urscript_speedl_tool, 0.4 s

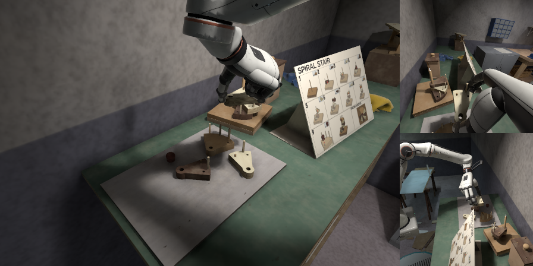R 117 281 603, -10 89 44, 97 -2 24, 93, tips 21 10 177, 34 124 178, 9 124 178, -14 61 79, -31 60 72. Base. Camera 1349, 0 56 83, 100 1 0

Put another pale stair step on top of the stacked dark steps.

speedl(in_tool([0.205, 0.127, 0.019, -0.11, -0.01, 0.22]), a=5)
rq_move(109)
set_thumb([0.000, 0.000, 0.000])
set_index([0.000, 0.000, 0.000])
set_middle([0.000, 0.000, 0.000])
set_ring([0.000, 0.000, 0.000])
set_little([0.000, 0.000, 0.000])
set_base([0.000, 0.000, 0.000])
